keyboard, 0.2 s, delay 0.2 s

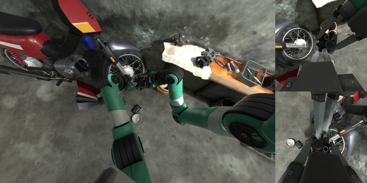R 9 526 271, -61 75 27, -11 -42 90, 61. L -25 513 261, 36 83 43, 73 4 -69, 17. Base. Camera 578, 0 93 36, 100 0 0

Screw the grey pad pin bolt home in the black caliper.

R> w1 x10 L> k7 q14 l7 x3
